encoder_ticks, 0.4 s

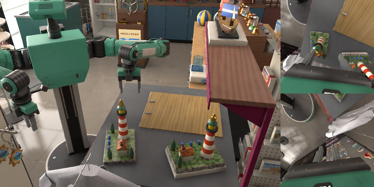R joints 123 34 -119 90 -63 82 108, 630 -199 337, 0 1 -100, 88 48 1, 28. L joints 93 56 -75 113 98 -105 -146, 519 280 319, 1 0 -100, 41 91 0, 80. Torso joints 669. Base. Camera 1501 -85 954, -78 33 -53, 41 91 -2
3449,2435,698,3071,1336,2977,3280,28,3108,2690,1195,3335,3165,855,382,80,669,0,0,2048

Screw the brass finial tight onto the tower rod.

3447,2435,697,3071,1335,2974,3281,28,3115,2786,1191,3325,3164,845,473,80,672,0,0,2048
